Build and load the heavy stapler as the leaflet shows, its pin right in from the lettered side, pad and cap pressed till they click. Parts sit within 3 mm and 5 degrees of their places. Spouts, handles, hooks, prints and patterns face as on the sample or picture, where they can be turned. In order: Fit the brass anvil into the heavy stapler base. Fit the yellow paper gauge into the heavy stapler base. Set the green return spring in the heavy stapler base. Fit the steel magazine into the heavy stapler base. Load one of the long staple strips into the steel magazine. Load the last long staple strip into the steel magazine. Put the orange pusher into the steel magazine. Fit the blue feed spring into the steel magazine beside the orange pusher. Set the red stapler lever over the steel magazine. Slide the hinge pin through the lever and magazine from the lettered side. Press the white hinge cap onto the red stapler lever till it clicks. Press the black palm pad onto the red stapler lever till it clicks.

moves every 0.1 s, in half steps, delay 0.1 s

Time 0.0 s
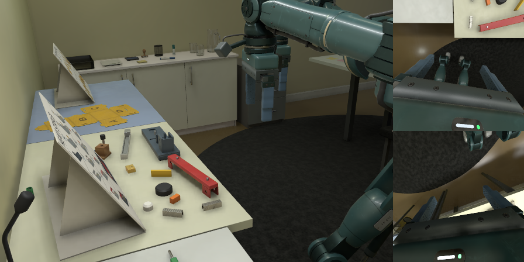C522 R560577530501600500512500401110e608520587 L530566439500600500487500599110e571526377

hold
B501499503
B503495512
B506490524
B510484536
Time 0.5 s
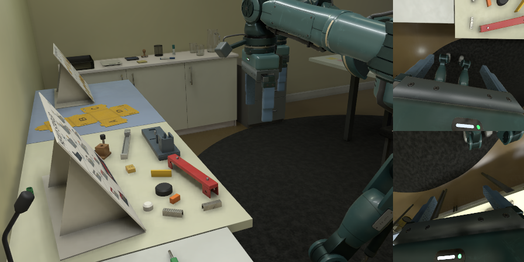C522 R556577529501600500516500401110e603520587 L530566437499600500484500599110e572526377

B513480547
B516476557
B518473565
B520470572
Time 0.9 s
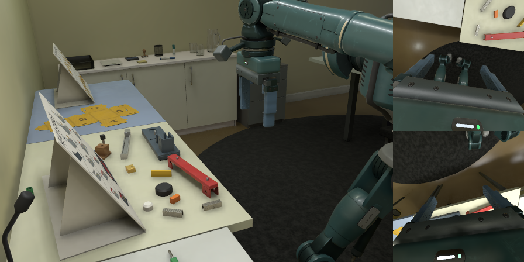C522 R539577522501600500531500405110e576520587 L527566427500600500468500595110e578526374

B521468577
B522467580
B523467580
B523467579
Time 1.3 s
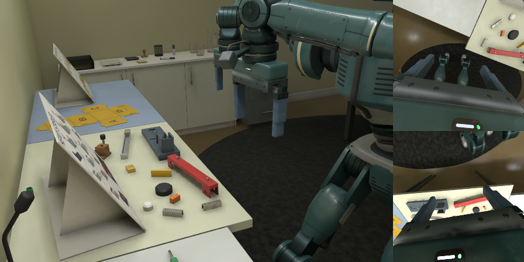C522 R516577508501600501552500415110e537520580 L527566413500600499447500585110e589526373

B522468577
B520471573
B518473566
B516476557
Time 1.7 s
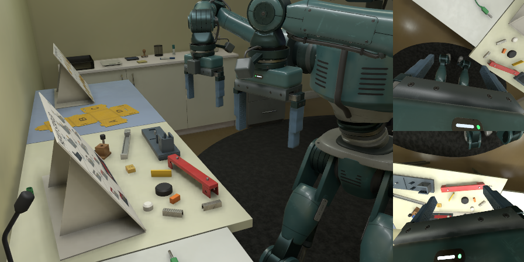C522 R498577490501600501569500428110e504520565 L529566400500600499431500572110e598526374

B513480547
B510485537
B507490526
B503494513
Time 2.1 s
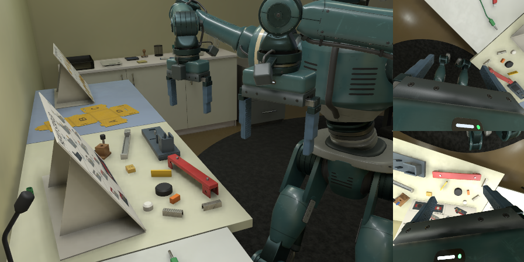C522 R491577479501600501577500436110e487520554 L531566393500600499423500564110e603526375

hold
hold
hold
hold
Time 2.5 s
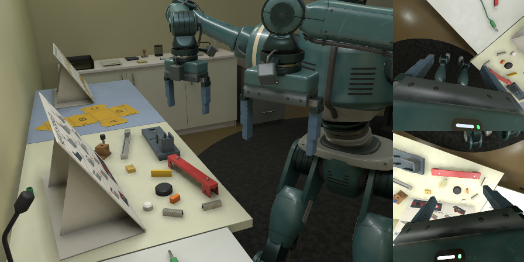C522 R490577479501600501577500436110e487520554 L531566393500600499422500563110e603526376

hold
hold
R496504501500506500460
R490510503500512500460
R482518509500522500460
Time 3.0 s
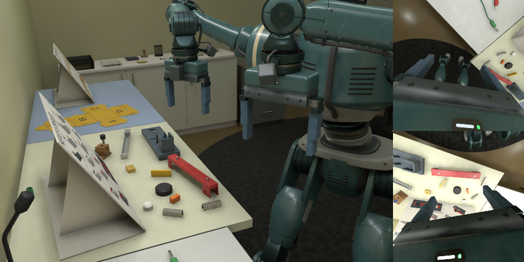C522 R490578479501600501575500434101e487521554 L531566393500600499422500563110e603526375

R474524512500530500460
R470530513500536500460
R467532513500538500460
R467532513500538500500
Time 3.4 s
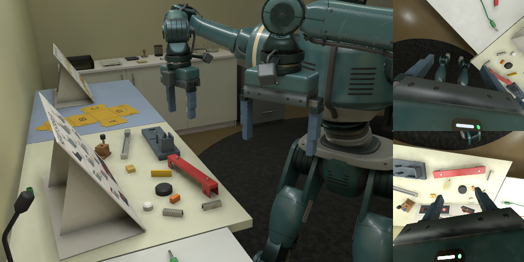C522 R484583482501600501559500419065e486528557 L531566393500600499422500563110e603526375

R467530513500538500500
R468530514501538502500
R468530514501540502500
R468532514500538500500e496574508
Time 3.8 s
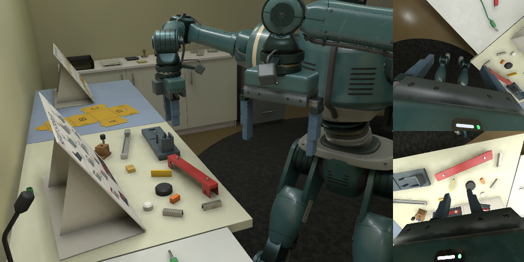C522 R477590484501600501534501406039e485536559 L531566393500600499422500563110e603526376

R467532513498538501500e496598505 Le500500500
R465532514498540501500e502598503
R467532515501540502500e504570499
R468532514501538502500e507548502
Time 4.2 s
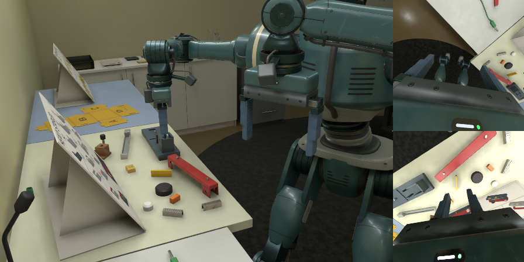C522 R470596487501600500506500400039e485555560 L531566393500600499422500563110e603525375

R467532513500538500500e508538504
R468532514500538500500
R467530513500538500500
R467530513500538500500
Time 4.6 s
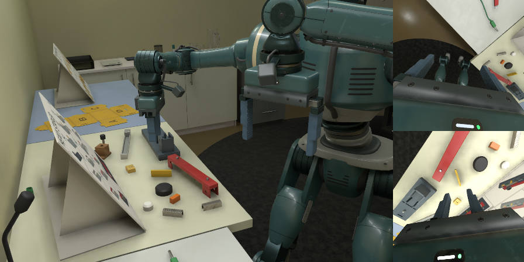C522 R464603490501600500479500402039e487562560 L531566393500600499422500563110e603526376

R467532513500538500500
R468532514501540502500
R468530514498540501500
R467530513498538501500
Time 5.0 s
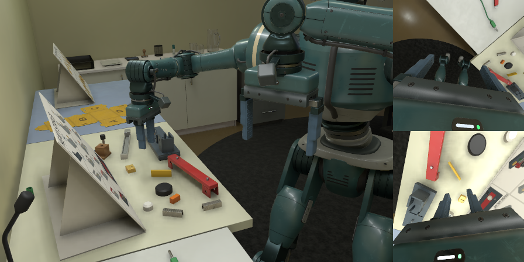C522 R457610493500600500452501412039e488565561 L531566393500600499422500563110e603526375

R467532513500538500500
R467532513500538500500
R467532513500538500500
R467530513500538500500e502520493
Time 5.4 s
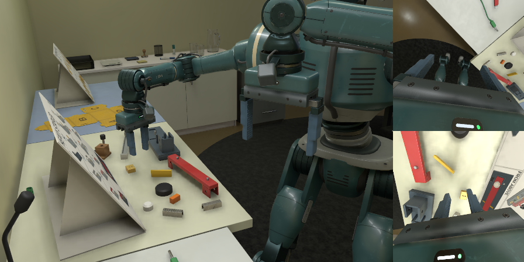C522 R450617496501600500429500429039e488567560 L531566393500600499422500563110e603526375

R468528514501538502500
R473526511500532503500
R477522510498526501500
R484516505500518500500
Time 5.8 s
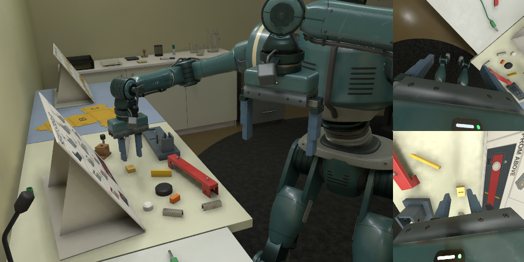C522 R444622499500600500414500449039e489571559 L531566393500600499422500563110e603525375

R490510503500512500500
R496504501500506500500
hold
hold
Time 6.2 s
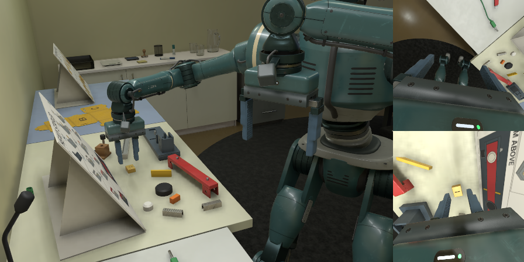C522 R442624499500600500410500456039e489572558 L531566393500600499422500563110e603525375

R500500500
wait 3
R500510503
R502520506
R504528505
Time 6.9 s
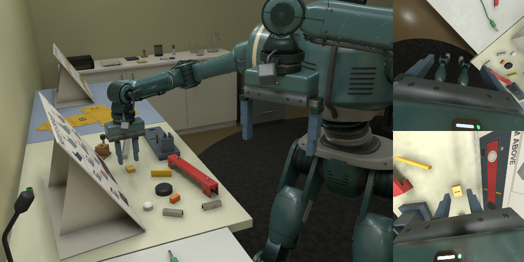C522 R442626500500600500410500456039e489572558 L531566393500600499422500563110e603525375

R502528503
R501524502
R500516500
R500508500
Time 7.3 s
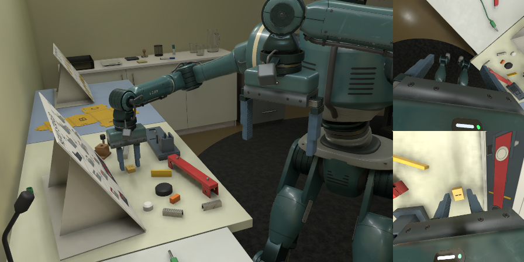C522 R443631500500600500410500456039e490574558 L531566393500600499422500563110e603525375

hold
hold
R500500500500498500477
hold
R500500500500500500500
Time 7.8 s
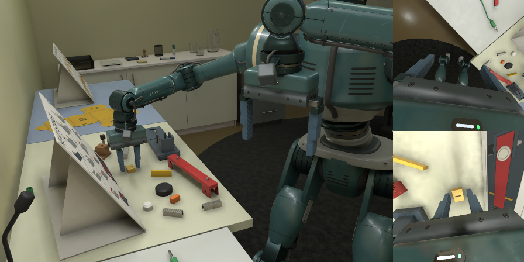C522 R443631500500600500411500455031e490574558 L531566393500600499422500563110e603525375

hold
hold
hold
hold
R500500500500500500504
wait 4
R500484500
R501466502
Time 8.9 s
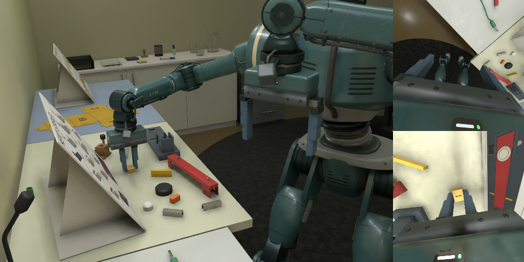C522 R443631500500600500410500456023e490574559 L531566393500600499422500563110e603525375

R503444510e500478513
R504434525500502500500e507482520
R507450552e526504531
R511476580500504500500
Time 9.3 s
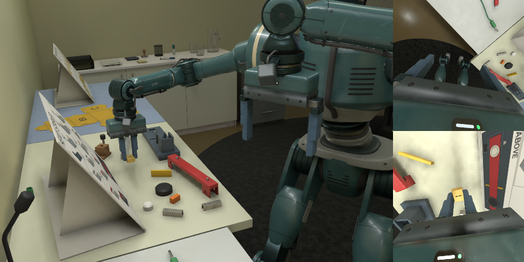C522 R443620504500600499410499456023e492571563 L531566393500600499422500563110e603526376

R514494600
R514498610502504499500e565526546
R516502616502506499500e563504550
R514502617503506500500e564500547
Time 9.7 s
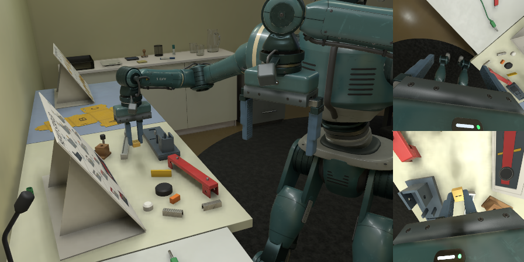C522 R446618524500600499409500459023e505577572 L531566393500600499422500563110e603526375

R514502617503504500500e562510535
R515502615502504499500
R515504615502504499500
R515506615500504500500
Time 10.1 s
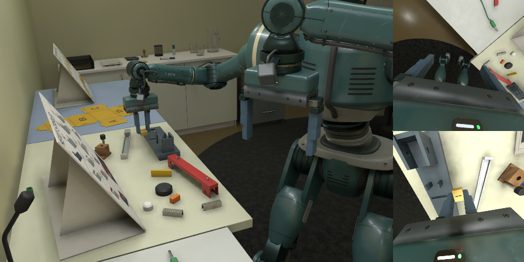C522 R449618548500600499408500462023e518579578 L531566393500600499422500563110e603525375

R513510603500504500500
R513514586503504500500
R508518560503504500500
R504522532
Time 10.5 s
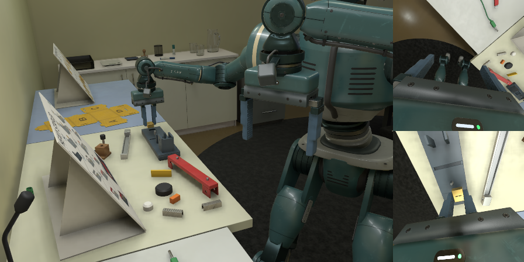C522 R452620569500600500406500465023e525580581 L531566393500600499422500563110e603526375

R500518510
R500510500
hold
hold
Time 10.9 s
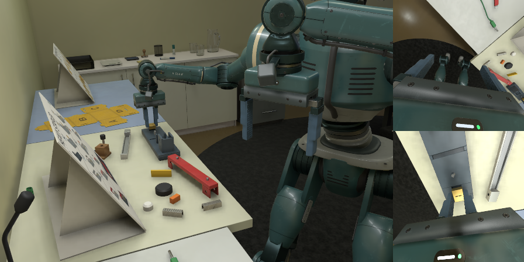C522 R452623571500600500406500465023e525580581 L531566393500600499422500563110e603525375

hold
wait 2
R501506502497500492500
R504510502495502486500
R501512502497502490500
